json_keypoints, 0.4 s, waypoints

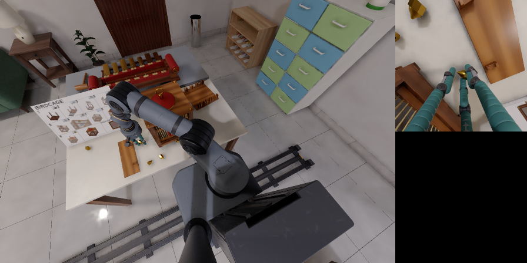R 522 325 20, 0 0 -100, -27 96 0, 31. Base. Camera 1 142 873, 45 -20 -87, -41 -91 0
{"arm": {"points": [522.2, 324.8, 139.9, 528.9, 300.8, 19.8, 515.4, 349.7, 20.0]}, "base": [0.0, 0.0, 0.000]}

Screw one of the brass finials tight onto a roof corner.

{"arm": {"points": [536.0, 335.6, 234.0, 539.9, 296.7, 118.2, 514.2, 335.2, 113.8]}, "base": [0.0, 0.2, 0.000]}
